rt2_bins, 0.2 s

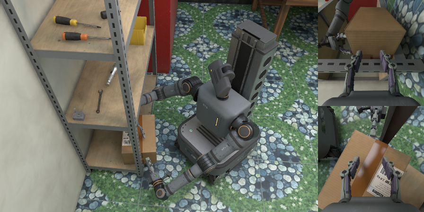R 465 -267 291, 4 55 -84, 99 -16 -6, 65. L 488 -139 185, -28 -96 -1, -3 2 -100, 51. Camera 941 590 1812, -38 -50 -78, -78 63 -2

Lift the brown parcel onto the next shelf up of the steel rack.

0 125 106 132 148 143 117 121 128 128 128 128 128 128 133
